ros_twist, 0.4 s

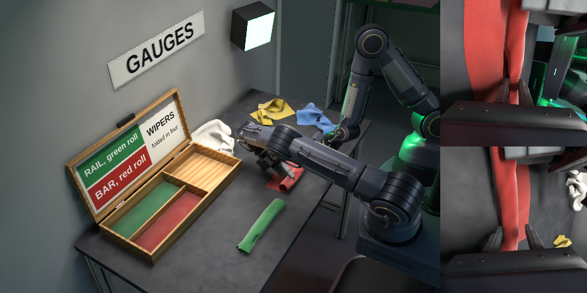R 439 -90 30, 61 0 -79, 79 0 61, 46. L 453 36 29, -79 -1 -62, -62 -1 79, 18. Base. Camera -31 1070 1068, 48 -63 -62, -82 -56 -7

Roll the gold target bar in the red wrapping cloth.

right_twist: {linear: {x: 0.000, y: 0.000, z: -0.001}, angular: {x: 0.00, y: 0.00, z: 0.00}}
right_gripper: {position: 0.007}
left_twist: {linear: {x: 0.000, y: 0.000, z: 0.000}, angular: {x: 0.00, y: 0.00, z: 0.00}}
left_gripper: {position: 0.008}
cmd_vel: {linear: {x: 0.000, y: 0.000}, angular: {z: 0.000}}
